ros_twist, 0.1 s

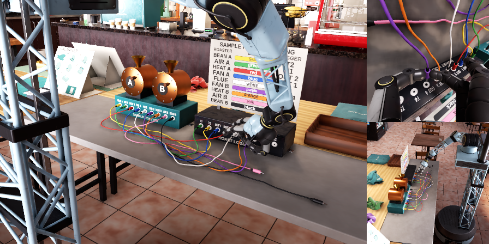R 636 -309 52, 35 53 -77, -8 84 54, 6, tips 0 -17 159, 30 93 176, 0 13 161, -30 94 176. Base. Camera -430 -819 586, 73 57 -36, 62 -78 3

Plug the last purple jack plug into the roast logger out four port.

twist: {linear: {x: 0.039, y: -0.001, z: 0.002}, angular: {x: 0.00, y: 0.00, z: 0.00}}
gripper: {position: 0.000}
thumb: {thumb_x: 0.000, thumb_y: 0.000, thumb_z: 0.000}
index: {index_x: 0.000, index_y: 0.000, index_z: 0.000}
middle: {middle_x: 0.000, middle_y: 0.000, middle_z: 0.000}
ring: {ring_x: 0.000, ring_y: 0.000, ring_z: 0.000}
cmd_vel: {linear: {x: 0.000, y: 0.000}, angular: {z: 0.00}}
